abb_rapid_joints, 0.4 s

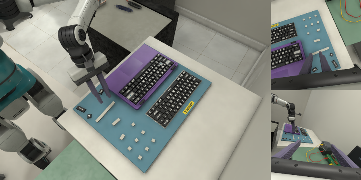R joints 6 29 28 129 -85 80 -49, 432 -205 1117, 54 82 -19, 83 -48 29, 128. L joints 70 69 -71 129 -110 81 47, 435 260 945, 34 -7 -94, -21 -98 0, 27. Torso joints 380. Base. Camera 747 79 1559, -33 39 -86, 79 62 -2
T_ROB_R: MoveAbsJ [5.9,28.6,27.7,128.6,-84.6,80.3,-49.4], vmax, fine, tool0;
T_ROB_R: g_MoveTo 128.0;
T_ROB_L: MoveAbsJ [69.8,68.7,-71.0,128.7,-110.3,80.7,47.1], vmax, fine, tool0;
T_ROB_L: g_MoveTo 27.0;
Set_torso [379.9];
Set_base [0.0,0.0,0.0];

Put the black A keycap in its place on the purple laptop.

T_ROB_L: MoveAbsJ [68.8,64.5,-71.8,129.5,-108.9,78.4,34.4], vmax, fine, tool0;
Set_base [0.1,0.0,0.0];
